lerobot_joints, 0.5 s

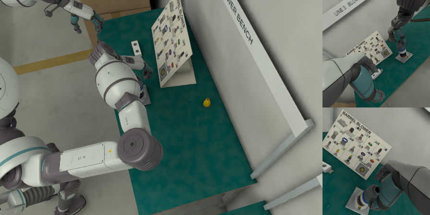R joints -27 142 75 120 73 -91 105, 699 -86 191, 1 -1 -100, 91 -42 1, 67, tips 21 13 153, 30 100 155, 6 101 155. L joints 151 66 -92 119 98 -68 19, 656 219 274, -1 0 -100, -80 60 0, 69, tips 22 -13 154, 30 -103 155, 6 -103 155. Torso joints 283. Base. Camera 330 -762 1340, 28 36 -89, 78 -63 -2
{"right_j1.pos": -26.8, "right_j2.pos": 142.3, "right_j3.pos": 74.9, "right_j4.pos": 119.9, "right_j5.pos": 73.2, "right_j6.pos": -91.2, "right_j7.pos": 105.3, "right_grip.pos": 56, "right_thumb_x.pos": 20.9, "right_thumb_y.pos": 12.9, "right_thumb_z.pos": 153.0, "right_index_x.pos": 30.0, "right_index_y.pos": 100.0, "right_index_z.pos": 154.7, "right_middle_x.pos": 5.9, "right_middle_y.pos": 100.5, "right_middle_z.pos": 154.9, "left_j1.pos": 150.8, "left_j2.pos": 66.3, "left_j3.pos": -91.7, "left_j4.pos": 118.9, "left_j5.pos": 98.2, "left_j6.pos": -68.2, "left_j7.pos": 18.7, "left_grip.pos": 58, "left_thumb_x.pos": 21.7, "left_thumb_y.pos": -13.1, "left_thumb_z.pos": 153.7, "left_index_x.pos": 30.0, "left_index_y.pos": -102.7, "left_index_z.pos": 154.8, "left_middle_x.pos": 5.5, "left_middle_y.pos": -102.8, "left_middle_z.pos": 154.7, "t1.pos": 283.0, "forward.pos": 0.0, "left.pos": 0.0, "turn_left.pos": 0.0}

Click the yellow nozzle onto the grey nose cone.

{"right_j1.pos": -24.0, "right_j2.pos": 138.8, "right_j3.pos": 75.6, "right_j4.pos": 114.7, "right_j5.pos": 75.2, "right_j6.pos": -88.5, "right_j7.pos": 93.5, "right_grip.pos": 54, "right_thumb_x.pos": 20.9, "right_thumb_y.pos": 15.9, "right_thumb_z.pos": 153.1, "right_index_x.pos": 29.9, "right_index_y.pos": 100.3, "right_index_z.pos": 154.8, "right_middle_x.pos": 5.9, "right_middle_y.pos": 100.3, "right_middle_z.pos": 154.8, "left_j1.pos": 150.8, "left_j2.pos": 66.2, "left_j3.pos": -91.8, "left_j4.pos": 118.8, "left_j5.pos": 98.1, "left_j6.pos": -68.2, "left_j7.pos": 18.7, "left_grip.pos": 58, "left_thumb_x.pos": 21.8, "left_thumb_y.pos": -12.9, "left_thumb_z.pos": 153.7, "left_index_x.pos": 30.0, "left_index_y.pos": -102.9, "left_index_z.pos": 154.9, "left_middle_x.pos": 5.5, "left_middle_y.pos": -102.9, "left_middle_z.pos": 154.7, "t1.pos": 282.8, "forward.pos": -0.1, "left.pos": -0.1, "turn_left.pos": 0.0}
